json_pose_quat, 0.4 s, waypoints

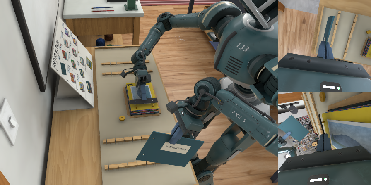R 439 -69 71, 8 88 -46, -3 -46 -89, 1. L 447 283 235, 39 9 -92, -9 -99 -14, 3. Base. Camera 698 691 884, -21 -69 -70, -97 25 5
{"right": {"position": [0.439, -0.069, 0.071], "rotation": [0.518, -0.855, 0.033, -0.025], "gripper": 0.001}, "left": {"position": [0.447, 0.283, 0.235], "rotation": [0.058, -0.978, 0.057, -0.194], "gripper": 0.003}, "base": [0.000, 0.000, 0.000]}

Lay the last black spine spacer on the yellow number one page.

{"right": {"position": [0.438, -0.050, 0.069], "rotation": [0.517, -0.855, 0.032, -0.025], "gripper": 0.000}, "left": {"gripper": 0.000}}
